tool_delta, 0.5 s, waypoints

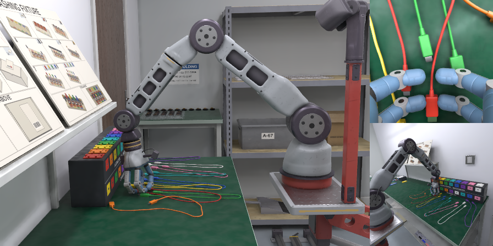R -156 474 1394, 17 98 -7, -35 -1 -94, 11, tips 18 -14 130, 18 13 130, -18 15 130, -18 -15 130. Base. Camera 476, 0 17 99, 100 2 0

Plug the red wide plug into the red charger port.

R490500499500499498494t500501500i500500500m500498500r500502500 B500500500
